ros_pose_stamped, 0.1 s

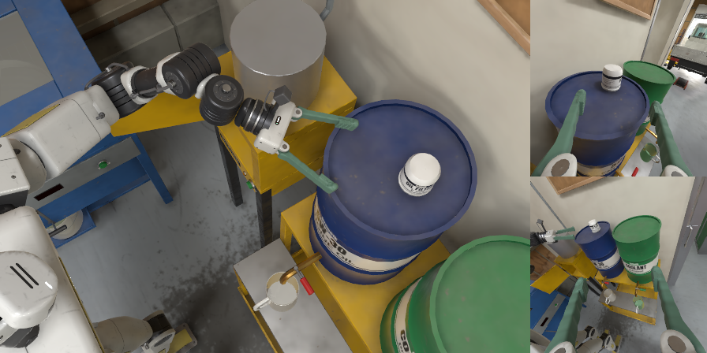R 278 -466 1459, 76 41 -50, 40 -91 -14, 124. L 630 38 1365, 61 -75 -28, -78 -63 0, 124. Camera 310 -242 2281, 18 32 -93, 86 -52 -2
right_pose: {position: {x: 0.2777, y: -0.4655, z: 1.4585}, orientation: {x: -0.853, y: -0.145, z: -0.475, w: 0.160}}
right_gripper: {position: 0.1240}
left_pose: {position: {x: 0.6299, y: 0.0382, z: 1.3648}, orientation: {x: 0.721, y: -0.344, z: 0.543, w: 0.259}}
left_gripper: {position: 0.1240}

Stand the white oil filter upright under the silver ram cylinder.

right_pose: {position: {x: 0.2778, y: -0.4656, z: 1.4584}, orientation: {x: -0.853, y: -0.145, z: -0.475, w: 0.160}}
